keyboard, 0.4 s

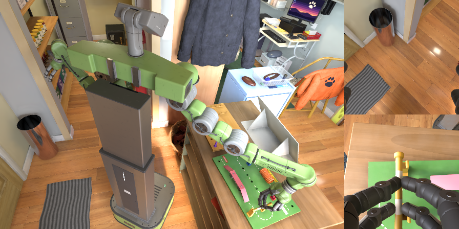R 511 979 390, -40 90 -15, -35 0 94, 0, tips 18 -6 146, 18 7 146, -18 7 146, -18 -16 146. L -697 778 1127, -41 87 28, 56 0 83, 126, tips 18 74 147, 18 -74 147, -18 -74 147, -18 74 147. Base. Camera 1093, 4 70 71, 100 -6 0

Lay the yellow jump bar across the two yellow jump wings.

R> a3 f7 w6 q2 j1
